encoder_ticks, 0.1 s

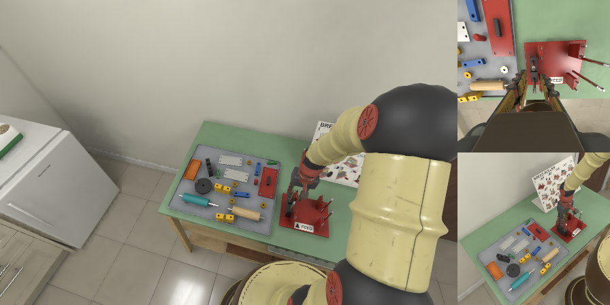R joints 17 5 36 112 0 26 2, 438 -121 153, 0 0 -100, -31 -95 0, 31. Torso joints 349. Base. Camera 52 185 974, 62 -4 -79, -6 -100 0
2237,2107,2461,3322,2045,2347,2066,31,349,0,0,2048

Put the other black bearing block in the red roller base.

2192,2090,2429,3311,2043,2415,2089,36,349,0,0,2048
